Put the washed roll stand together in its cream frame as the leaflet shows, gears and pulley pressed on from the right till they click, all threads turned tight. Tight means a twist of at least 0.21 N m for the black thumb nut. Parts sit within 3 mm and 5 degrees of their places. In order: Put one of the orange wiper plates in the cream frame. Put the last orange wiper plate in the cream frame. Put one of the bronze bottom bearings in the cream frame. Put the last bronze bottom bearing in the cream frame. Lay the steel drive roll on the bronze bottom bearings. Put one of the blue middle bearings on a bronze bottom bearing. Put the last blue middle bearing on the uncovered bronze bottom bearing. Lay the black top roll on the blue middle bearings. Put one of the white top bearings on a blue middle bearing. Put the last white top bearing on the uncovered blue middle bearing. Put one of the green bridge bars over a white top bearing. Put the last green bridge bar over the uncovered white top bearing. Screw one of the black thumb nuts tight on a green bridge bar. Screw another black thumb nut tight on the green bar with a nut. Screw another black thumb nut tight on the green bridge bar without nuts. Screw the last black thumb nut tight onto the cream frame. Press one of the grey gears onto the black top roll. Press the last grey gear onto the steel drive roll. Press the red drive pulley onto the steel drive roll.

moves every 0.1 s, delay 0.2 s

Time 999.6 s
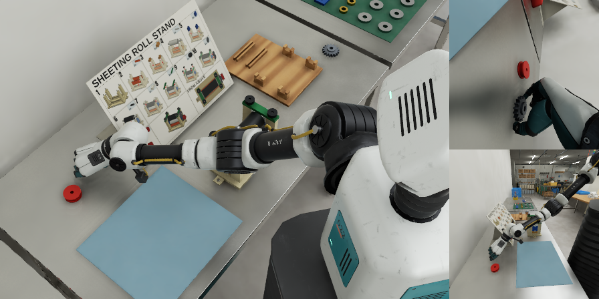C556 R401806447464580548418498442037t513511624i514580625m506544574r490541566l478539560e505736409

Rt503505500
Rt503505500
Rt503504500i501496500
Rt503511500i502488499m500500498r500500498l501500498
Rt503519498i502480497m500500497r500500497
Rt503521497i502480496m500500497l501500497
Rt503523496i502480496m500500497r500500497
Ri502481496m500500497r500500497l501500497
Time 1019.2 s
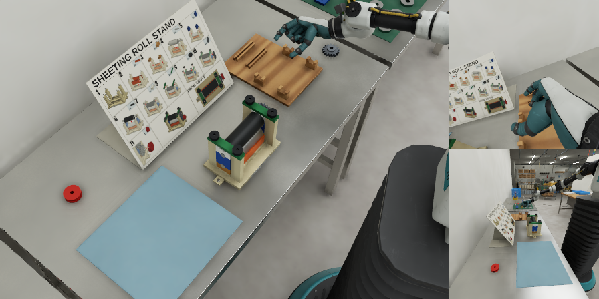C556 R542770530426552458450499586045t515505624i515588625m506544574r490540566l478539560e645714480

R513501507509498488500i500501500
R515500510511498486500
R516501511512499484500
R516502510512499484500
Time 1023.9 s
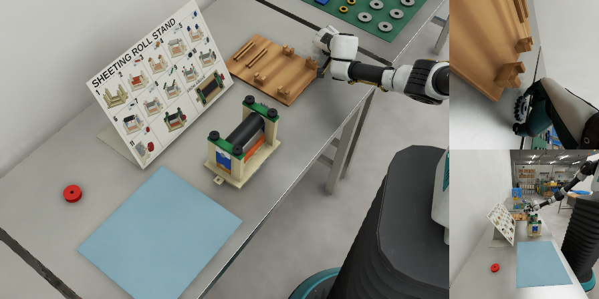C556 R584806562542580543431498572041t512507624i514583625m506544574r490540566l478539560e622737463

Rt503504500i501500500
hold
Ri501495500
Rt504510500i502487499m500500497r500501498l500500498
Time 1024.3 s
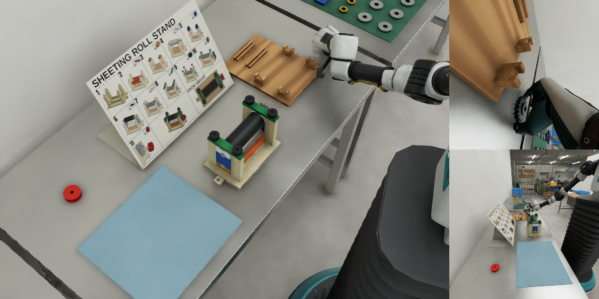C556 R584806562542580543431497572037t512509624i515580625m506544574r490540566l478539560e622737463

Rt504518499i502480497r500500497l501500497
R501500499t504518498i502481496m500500497r500500497
Rt504522497i502480496m500500497r500500497l501501497
Ri502480496m500500497r500500497
Rm500500497r500500497l500500498
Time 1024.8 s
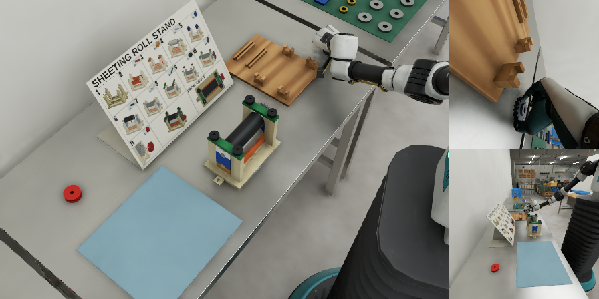C556 R584806562542580543431497572031t512513624i515574625m506544570r490540562l479540556e622737463

Rm500500497r500501497l500500498
hold
R501494497499501501500m500500497r500501497l500501498
R498484494497501503500
R493475489494500506500m500500497r500501498l500501498
R487471481490498510500
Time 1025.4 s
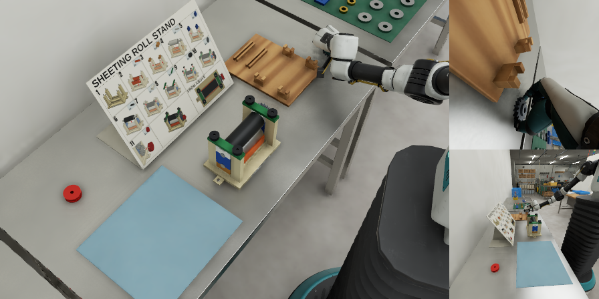C556 R584806562541581542431497573031t514513624i515574625m506544565r490541558l478541553e625737463

R484473475487498512500
R482474473486498513500t500521497m500501499r500501499
R483477476486499513500
R486480479488499511500
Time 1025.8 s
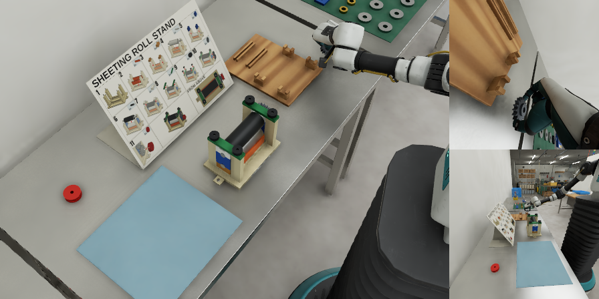C556 R579796554529591531430498571031t515513624i515574625m506544563r490542556l478541551e639732467

R488484483490499509500
R489486484491499508500
R487487482490499509500
R485488477488499511500
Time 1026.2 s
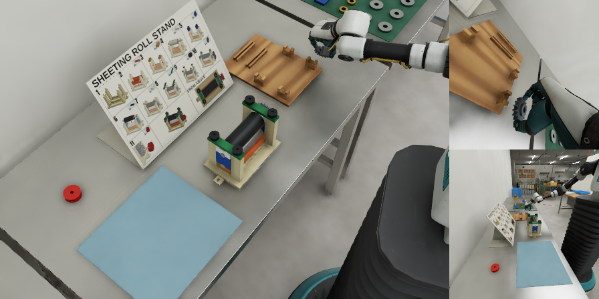C556 R573790546515597516429499570031t513513624i515574625m506545562r490543556l478541551e646725472

R482489474486498513500
R480493471485498514500
R479497470485498514500
R479499469485499514500
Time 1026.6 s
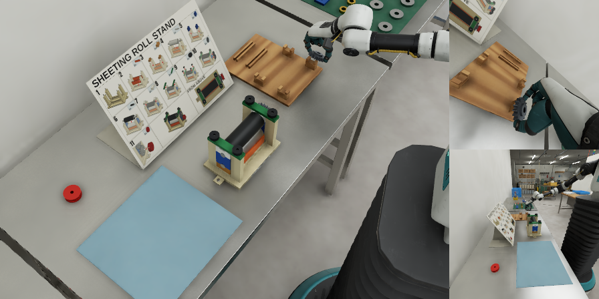C556 R566787536499600499428500569031t513513624i515574625m506545562r490543556l478541551e650718475

R478499469485499514500
R478499469485498514500
R478500469486498514500t501521497
R478501469486498514500
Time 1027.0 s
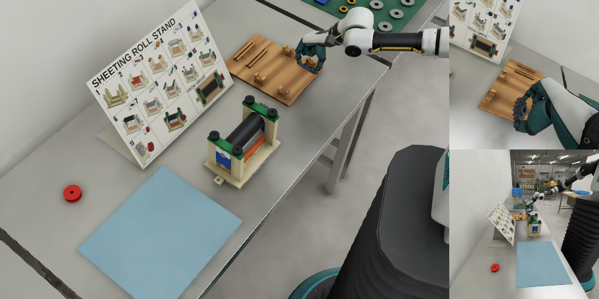C556 R557787523481596478426501568031t513513624i515574625m506545562r490543556l478541551e650718475

R480502471486499513500
R483503475488499512500
R486503479490499510500
R487503482492499508500
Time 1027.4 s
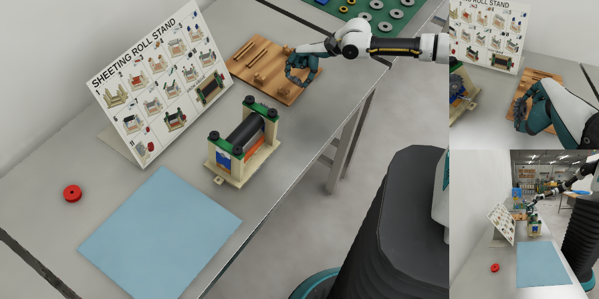C556 R548788510465584460425500566031t512513624i515574625m506545562r490543556l478541551e649723472

R487504481491499508500
R484506476489499510500
R481507473487499512500
R479509470486498513500
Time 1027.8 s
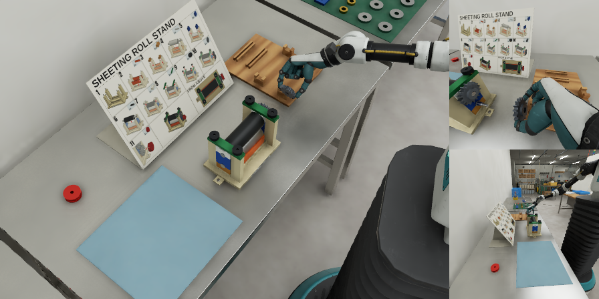C556 R543790502456573449424499565031t511513624i515574625m506545562r490543556l478541551e646728469

R479508471488498512500
R480507473492499508500
R485505480496500504500
R493502489
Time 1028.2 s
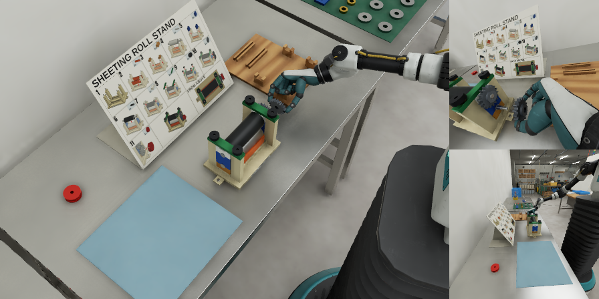C556 R534793490446555436423498563031t511513624i515574625m506545562r490543556l478541551e639735464

hold
hold
hold
hold
